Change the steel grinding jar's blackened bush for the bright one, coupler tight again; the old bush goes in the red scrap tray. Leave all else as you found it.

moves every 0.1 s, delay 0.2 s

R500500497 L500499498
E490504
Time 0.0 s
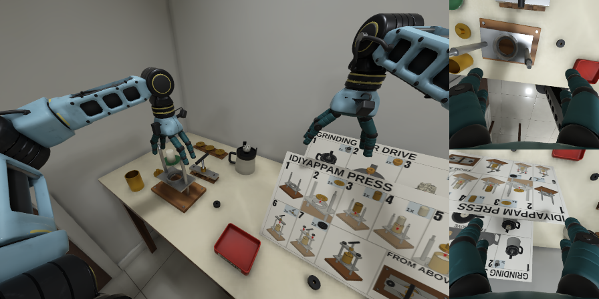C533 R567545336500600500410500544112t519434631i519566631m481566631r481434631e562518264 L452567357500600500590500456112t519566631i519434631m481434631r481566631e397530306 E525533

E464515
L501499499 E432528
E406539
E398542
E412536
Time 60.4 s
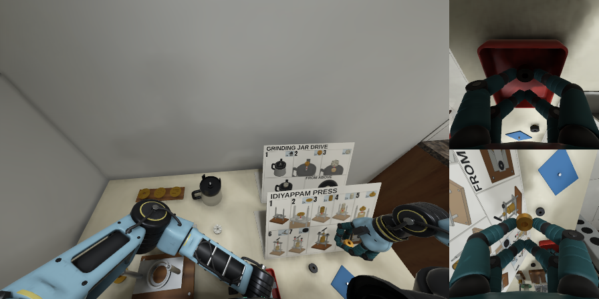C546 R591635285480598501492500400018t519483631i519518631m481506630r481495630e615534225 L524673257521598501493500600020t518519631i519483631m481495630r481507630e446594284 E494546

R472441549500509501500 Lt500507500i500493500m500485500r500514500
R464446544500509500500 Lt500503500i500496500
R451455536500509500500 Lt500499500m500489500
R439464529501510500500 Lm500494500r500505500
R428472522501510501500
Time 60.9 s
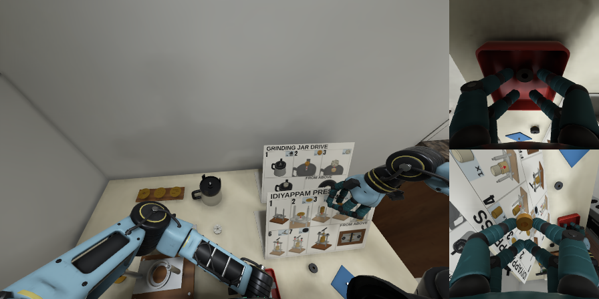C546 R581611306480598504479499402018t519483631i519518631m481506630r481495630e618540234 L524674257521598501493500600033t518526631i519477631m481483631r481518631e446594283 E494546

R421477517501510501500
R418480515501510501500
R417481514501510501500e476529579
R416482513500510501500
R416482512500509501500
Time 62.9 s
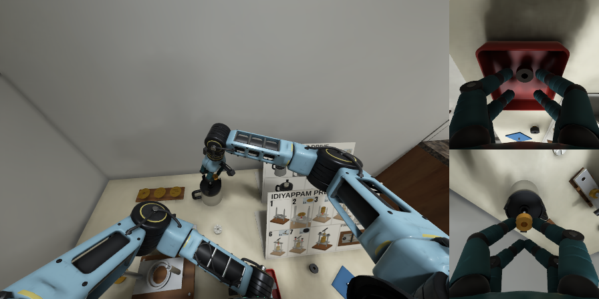C546 R480627344486598512432499427018t519483631i519517630m481506630r481495630e558572307 L525673257521598501493500600031t518523631i519477631m481477631r481523631e446594283 E494546

R495513505501502501500
R500505502
hold
hold
hold
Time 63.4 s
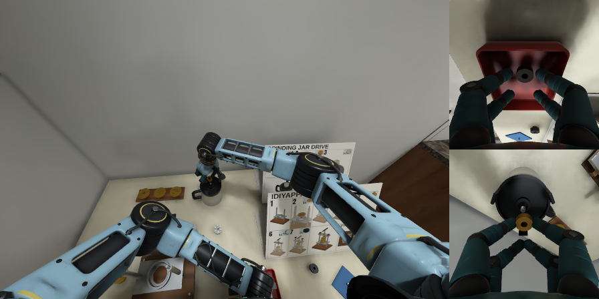C546 R474637349486598514428500430018t519483631i519517630m481506630r481495630e550576306 L525673257521598501493500600031t518523631i519477631m481477631r481523631e447594283 E494546

hold
hold
R501499499
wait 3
R500505499 L500488499
R500511498 L498477500500499500500t500502500i500498500m500498500r500502500
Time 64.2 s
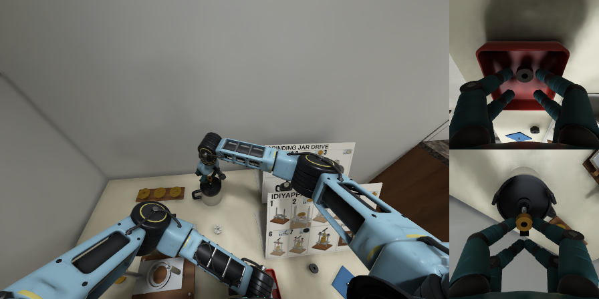C546 R475637349485598514428500430018t519483631i519517630m481506630r481495630e550576306 L525673257521598501493500600031t518523631i519477631m481477631r481523631e446594283 E494546

R500515498 L491467508500497500500
R500516498 L481464519500494500500
R500516499 L468464534500491500500
R500517499 L456467546500487501500
R500517498 L449469553500485501500
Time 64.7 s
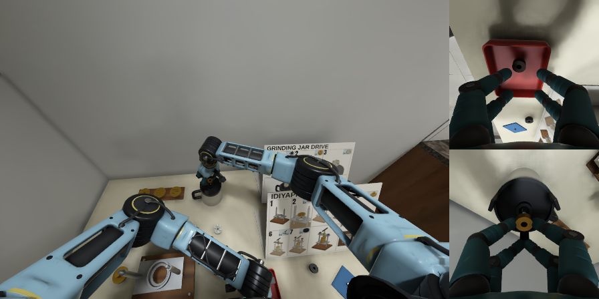C546 R475642349485598514428499430018t519483631i519517630m481506630r481495630e549577305 L521663260521598502489500599034t518525631i519475631m481475631r481525631e443591286 E494546

R500516498 L446469556500484501500
R500511499 L446466556501484500500
R500506499 L447463555501484500500
L448459554500484501500
L448456551500484501500
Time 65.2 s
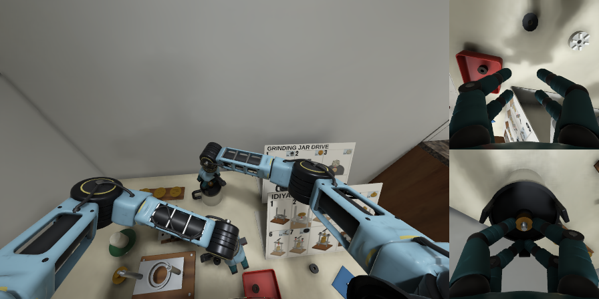C546 R475648349486598514428499430018t519483631i519517630m481506630r481495630e549580304 L502650282520598506469500595035t518525631i519475631m481475631r481525631e420580292 E494546

L446456547501484499500
L443460541503484497500
L436469531505484494500
L430478521508484491500e432478441
L425488511510484488500e432481423
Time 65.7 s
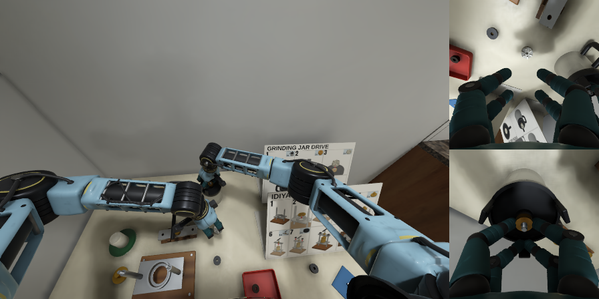C546 R475648349486598514428500430018t519483631i519517630m481506630r481495630e548580304 L480634302520597512449500586035t518525631i519475631m481475631r481525631e397567287 E494546

L426494504511485487500
L437498499510487488500
L452499498508490491500
L471500498505494495500
hold
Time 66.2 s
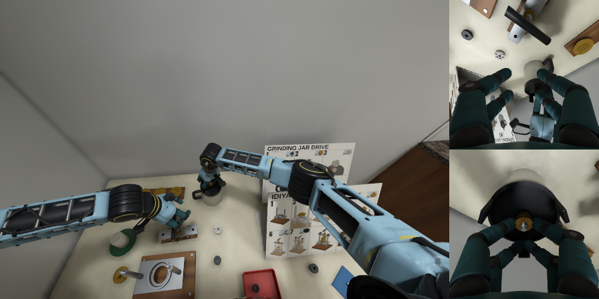C546 R475649349486598514428500430018t519483631i519517630m481506630r481495630e549580304 L453630307532590529432500574035t518525631i519475631m481475631r481525631e372560259 E494546

hold
hold
hold
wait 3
L503499499
hold
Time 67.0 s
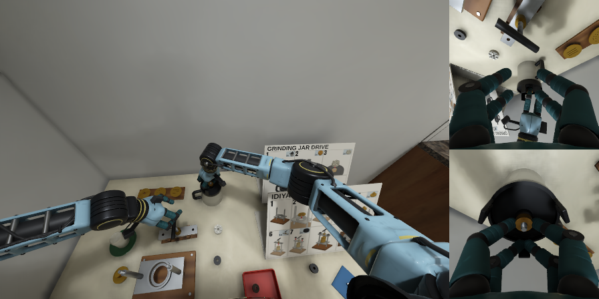C546 R475649349486598514428500430018t519483631i519517630m481506630r481495630e549580304 L447630307533588533430500571035t518525631i519475631m481475631r481525631e368558248 E494546

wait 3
R501500499t500504498i500493497m500494497r500506497
R501499499t500501500i500499500m500499500r500501500
R501498499t500498500i500502500m500502500r500498500
Rt500496500i500504500m500504500r500496500 L502500501
R501497499t500493500i500508500m500512500r500488500 L503502510503500497500
R501494499t500493500m500513500r500486500 L504505522506499494500
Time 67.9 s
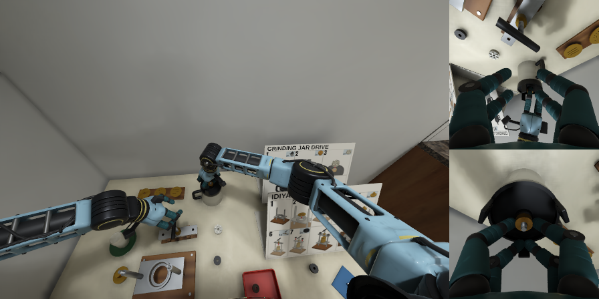C546 R475648349486598514428500430022t519481631i519519631m481508631r481493631e549580304 L448630306534588533430500571035t518525631i519475631m481475631r481525631e368558249 E494546

R501485499t500499500i500502500m500511500 L505508536510498491500
R501476499500498500500t500498500i500502500m500511500r500489500 L506511546512498489500
R501468500500491500500t500498500i500502501 L506512553515500487500
R501465499500482499500r500494501 L506513555516503486500
R503469494499469499500r500497500 L506513550516507485500
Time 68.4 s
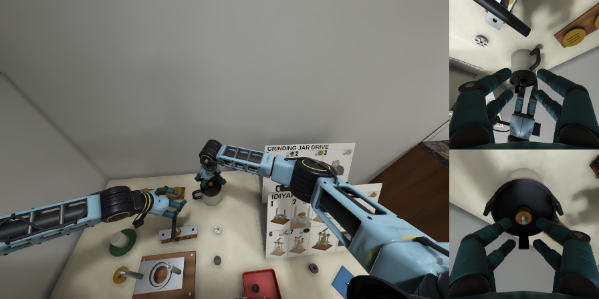C546 R475643349486598514429500430034t519475631i519525631m481523631r481477631e550579305 L450632319542581542429500570035t518525631i519475631m481475631r481525631e370560252 E494546

R504475489499459498500 L508512544515511485500e515495536
R506483484499456498500 L509511537513512487500e524469555
R506490480500458498500 L500506531512512492500e532451563
R508496479500463498500 L491504524509512496500e531455553
R507498478500465498500 L487503518507513498500e526472537
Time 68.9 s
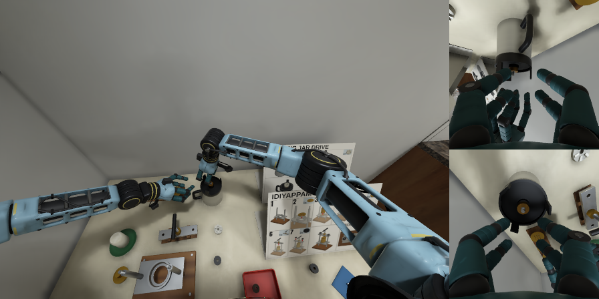C546 R476633346483598506468501405038t519473631i519527632m481527631r481473631e554573307 L455638337563561548438502579035t518525631i519475631m481475631r481525631e375561264 E494546

R508499473500460498500 L489504511504518498500e521489526
R509499466500451497500e507500500 L489506505501523499500e520500521
R511499462500443497500e509495501 L488511499498525500500e519508519
R512499459500438497500 L487517495497524500500e518514516
R513500458501436497500 L491528491497518499500e515527511
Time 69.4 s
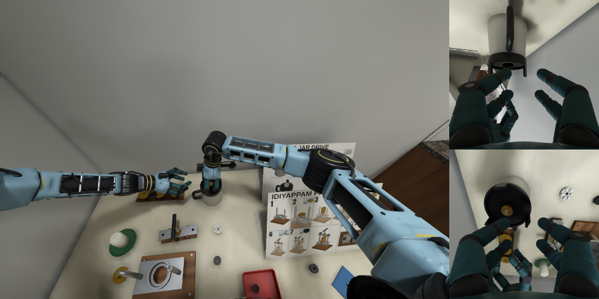C546 R479632335485599497526501403038t519473631i519527632m481527631r481473631e557573307 L451639343576554537458497591035t518525631i519475631m481475631r481525631e385550279 E494546

R513500457502436498500 L496537489499511497500e511541504
R512500457502436498500 L500541489500505496500e507548496
R512500457502436498500 L501539490501502495500e507547493
R511503460502436499500 L501528492e505535493
R510507464502436499500 L501516495501499498500
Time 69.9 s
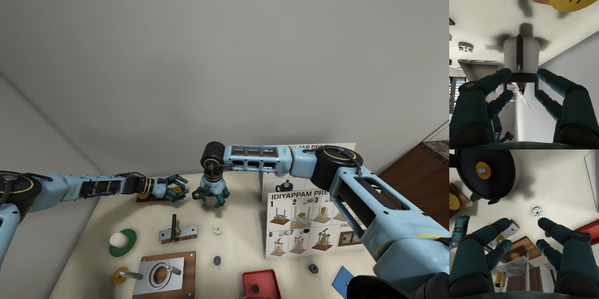C546 R483632318494599491591501459038t519473631i519527632m481527631r481473631e561570307 L448652340583552519478501597035t518525631i519475631m481475631r481525631e390561283 E494546

R509515472502436500500
R507523479502435501500
R505531487502436502500
R502537493502436503500
R501540496502436503500
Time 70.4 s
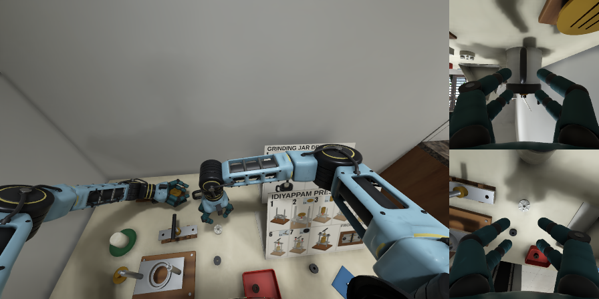C546 R487638306502600494589501546038t519473631i519527632m481527631r481473631e561569308 L448658338585550519477500597035t518525631i519475631m481475631r481525631e391570281 E494546

R501542498502436503500
R502541498502438503500
R502539499502441503500
R502533499501450503500
R501525499501461502500
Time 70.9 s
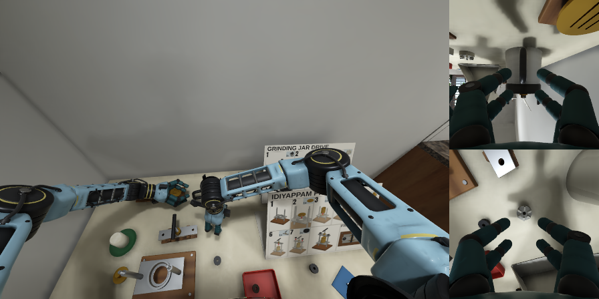C546 R487654305503600498521501598038t519473631i519527632m481527631r481473631e558572307 L448658338584550520477500597035t518525631i519475631m481475631r481525631e391570281 E494546

R501516499501474502500
hold
hold
hold
hold
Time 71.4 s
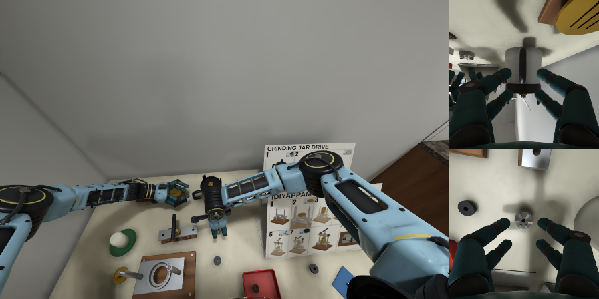C546 R487663305501600500476500597038t519473631i519527632m481527631r481473631e556574306 L448658338584550520477500597035t518525631i519475631m481475631r481525631e391570281 E494546

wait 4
R502500499
hold
hold
hold
R501508499
R501518499
R501526499
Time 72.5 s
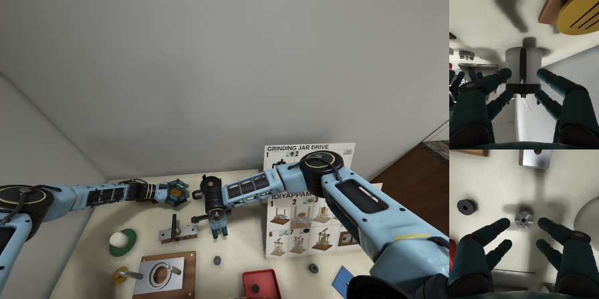C546 R487663305500600500476500597038t519473631i519527632m481527631r481473631e556574306 L448658338584550520477500597035t518525631i519475631m481475631r481525631e391570281 E494546

R500528498
R500527498
R501524498
R501516499
hold
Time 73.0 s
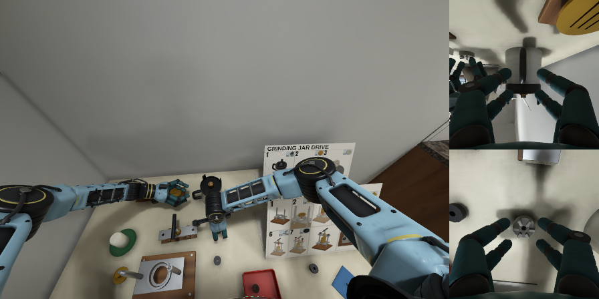C546 R487672305501600500476500597038t519473631i519527632m481527631r481473631e553579304 L448658338584550520477500597035t518525631i519475631m481475631r481525631e391570281 E494546

hold
Rt500506500i500493500m500495501r500505501
Rt500505500i500496499m500497500r500504500
Rt500510498i500485496m500486497r500514497
Rt500520492i500468486m500469487r500531487
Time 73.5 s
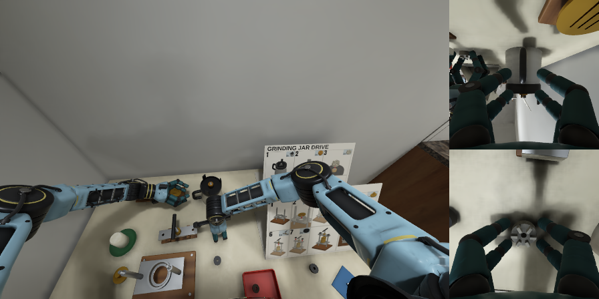C546 R487676305500600500476500597036t519474631i519526632m481526631r481474631e552581303 L448658338584550520477500597035t518525631i519475631m481475631r481525631e391570281 E494546

Rt500530485i500457473m500457474r500543474
Rt500527485i500461473m500462474r500539473
hold
Rt499524487m500465475
Rr500538472
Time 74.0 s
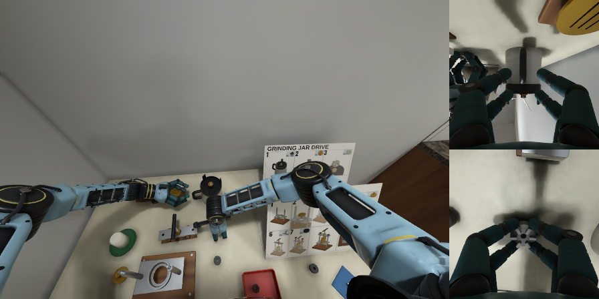C546 R487676305500600500476500597011t520486628i519513628m481512628r481485629e552581303 L448658338584550520477500597035t518525631i519475631m481475631r481525631e391570281 E494546

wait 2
R501490499
R501478499500499500500
R501462499500496500500
R501450499500492500500
R501437500500488500500
R501428500500485500500
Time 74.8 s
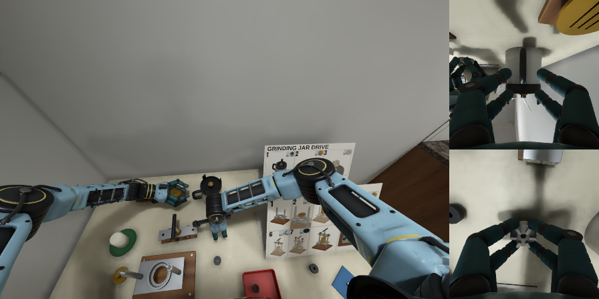C546 R487671305500600500475500597011t520486628i519513628m481512628r481485629e554578305 L448658338584550520477500597035t518525631i519475631m481475631r481525631e391570281 E494546

R500426504500484499500
R499431510499484499500
R496443523499483499500
R493456536499483499500
R489472552500483500500
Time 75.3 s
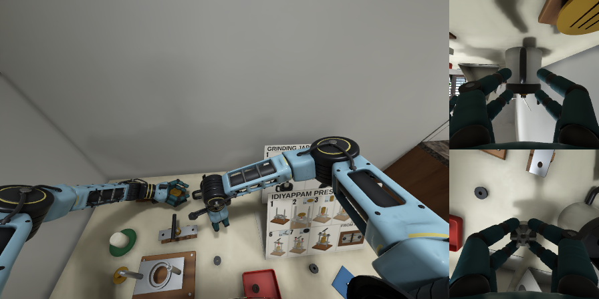C546 R487644307500600501457499590011t520486628i519513628m481512628r481485629e559563309 L448658338584550520477500597035t518525631i519475631m481475631r481525631e391570281 E494546

R486485565500483500500
R484493572500484500500
R484498573500484500500
R488506561501486500500
R492513545501488501500
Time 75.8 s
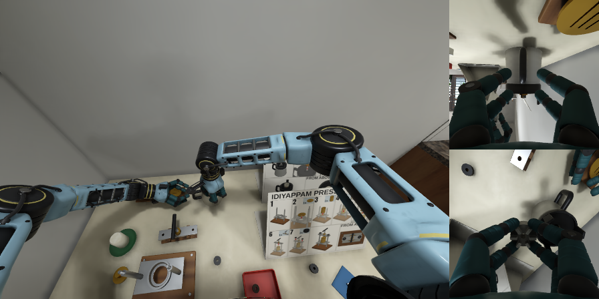C546 R482633327501600500437501578011t520486628i519513628m481512628r481485629e554558310 L448658338584550520477500597035t518525631i519475631m481475631r481525631e391570281 E494546

R496520526
R499523512
R500518504
hold
R501504499501499500500
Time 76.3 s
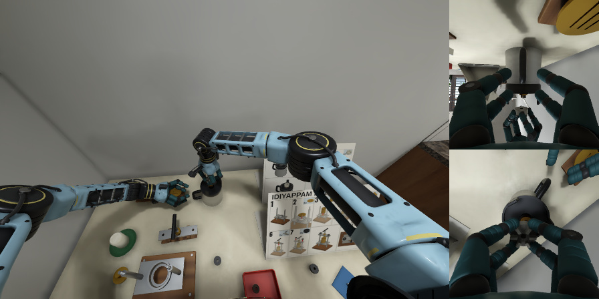C546 R479638345500600499426501567011t520486628i519513628m481512628r481485629e543562309 L448658338584550520477500597035t518525631i519475631m481475631r481525631e391570281 E494546

Rt498523487i501463473m501465475r501539471
Ri501463473m501465475r501539471
Ri501463473m501465475r501539471
R501501499i501463473m501465475r501539471 L505501499t500498500i500505499m500503500r500496500
R500505500i501463473m501465475r501539471 L510505500500498500500t500491497i500515495m500514496r500486496
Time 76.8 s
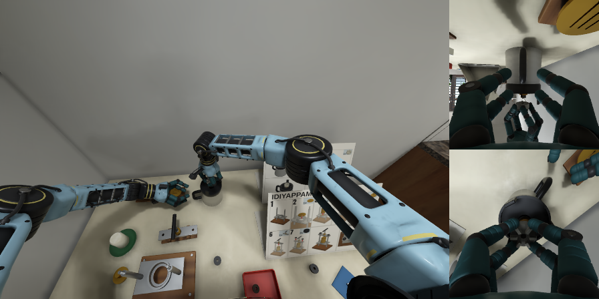C546 R479641345500600500426500567011t519486628i519513628m481512628r481485629e543563309 L448658338584550520477500597035t518525631i519475631m481475631r481525631e391570281 E494546

R500508500i501463473m501465475r501539471 L516508501500497501500t500496499i500506499m500506499r500494499e504513498
R500510500i501463473m501465475r501539471 L519510502t500489497i500515495m500515495r500485495e506517497
R501510499i501463473m501465475r501539471 L520511502t500504502i500493502m500494502r500507502
R501509499i501463473m501465475r501539471 L519510503501499500500
R501507499i501463473m501465475r501539471 L516508502m500490503r500510503
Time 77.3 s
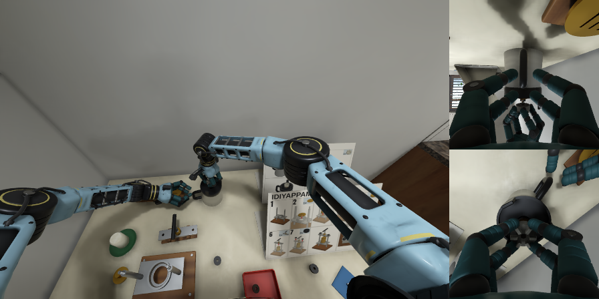C546 R478643346500600500426501567011t519486628i519513628m481512628r481485629e541565308 L452660339584550521475500597017t518518629i519485629m481485629r481515629e392573280 E494546

Ri501463473m501465475r501539471
Ri501463473m501465475r501539471
Ri501463473m501465475r501538472 L502500500
Rt499523488i501463473m501465475r501538472 Lt500495500i500504500m500504500r500495500
Ri501463473m501465475r501538472
